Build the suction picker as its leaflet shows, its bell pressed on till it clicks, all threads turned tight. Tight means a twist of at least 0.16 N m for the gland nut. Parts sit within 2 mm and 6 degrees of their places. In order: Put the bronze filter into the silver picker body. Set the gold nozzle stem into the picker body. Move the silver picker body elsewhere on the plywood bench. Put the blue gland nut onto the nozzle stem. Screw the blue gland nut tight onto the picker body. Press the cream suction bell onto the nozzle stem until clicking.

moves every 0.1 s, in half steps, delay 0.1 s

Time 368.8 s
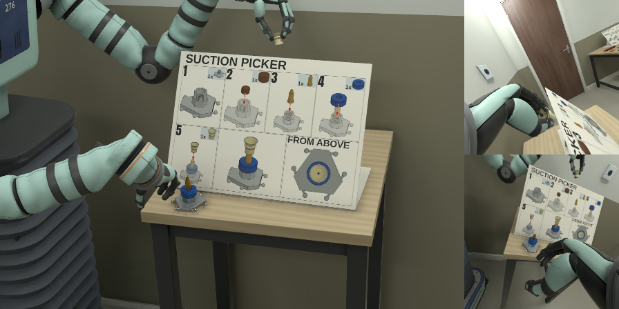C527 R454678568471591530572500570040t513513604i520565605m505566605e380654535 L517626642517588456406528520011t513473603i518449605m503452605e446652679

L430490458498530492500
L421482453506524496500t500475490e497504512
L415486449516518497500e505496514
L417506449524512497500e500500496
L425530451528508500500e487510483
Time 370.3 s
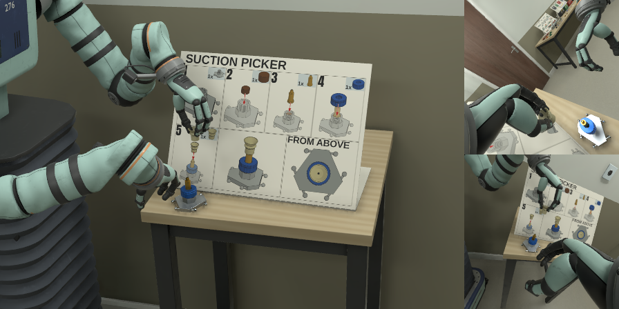C527 R454678567471591530572500570040t513513604i520565605m505566605e380654535 L472665608505600494422508562011t511474604i518450605m503451605e429666681

L483558483506506506500e507498514
L492538494504502504500
L496516500
L496500500
hold
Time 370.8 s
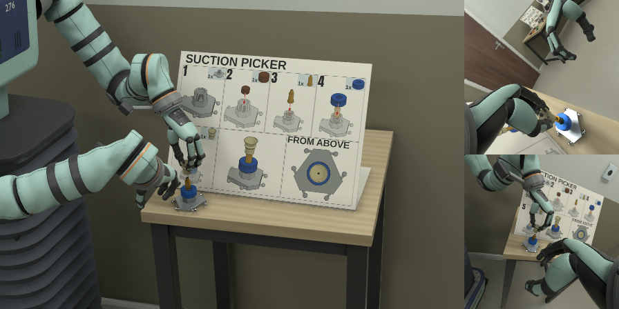C527 R454678568471591530572500570040t513513604i520565605m505566605e380654535 L468680604500600500425500566011t510474604i518450605m503451605e428667683

hold
hold
hold
L500496502
hold
L500498502
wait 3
L496500502496500494500
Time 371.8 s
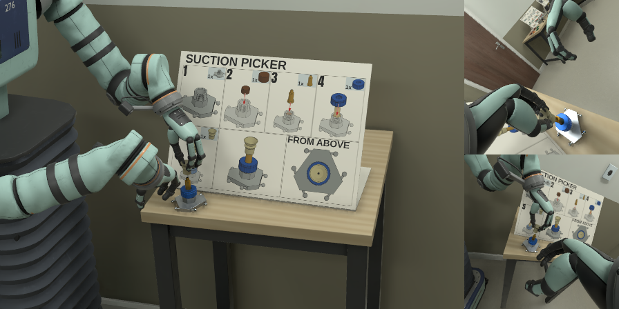C527 R454678568471591530572500570040t513513604i520565605m505566605e380654535 L468680604500600500425500566011t510474604i518450605m503451605e428667683

L496504500493500488500
L496506500493500490500
L496508500496500494500
L498508500
L500508502
